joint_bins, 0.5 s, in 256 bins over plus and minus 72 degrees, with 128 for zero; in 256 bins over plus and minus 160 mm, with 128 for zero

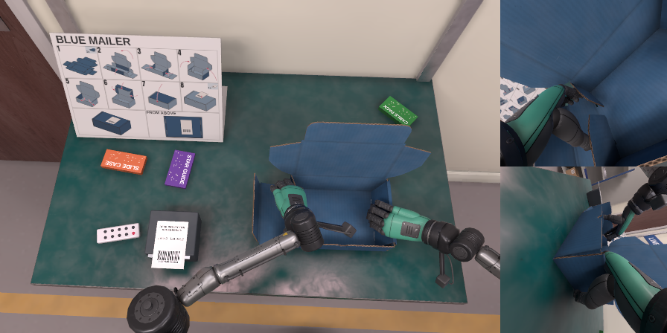R joints 53 59 -66 106 86 -25 -71, 532 -124 804, 60 12 -79, 0 99 15, 30, tips 15 24 124, 21 70 126, 4 69 125, -13 70 122, -28 72 109. L joints 67 39 -72 108 28 -86 59, 537 125 834, 1 21 -98, -100 2 0, 93, tips 15 6 124, 21 -103 125, 4 -102 126, -12 -102 122, -27 -99 105. Torso joints 218. Base. Camera 210 210 1848, 40 1 -91, 2 -100 0

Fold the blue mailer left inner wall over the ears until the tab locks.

128 128 128 128 128 128 128 79 128 128 128 128 128 128 128 128 128 128 128 128 128 128 128 127 126 129 127 131 134 133 255 128 133 126 128 127 127 128 128 128 128 127 128 128 128 128 128 128 128 128
